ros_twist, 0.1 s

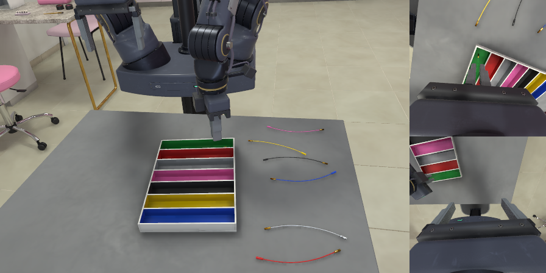R 409 -82 263, 0 0 -100, 0 -100 0, 110. L 459 139 53, 0 0 -100, 94 34 0, 8. Camera 1102 231 508, -80 -15 -58, -13 99 -8

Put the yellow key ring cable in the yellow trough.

right_twist: {linear: {x: 0.000, y: -0.004, z: 0.000}, angular: {x: 0.00, y: 0.00, z: 0.00}}
right_gripper: {position: 0.110}
left_twist: {linear: {x: -0.001, y: 0.135, z: 0.107}, angular: {x: 0.00, y: -0.01, z: -0.68}}
left_gripper: {position: 0.018}
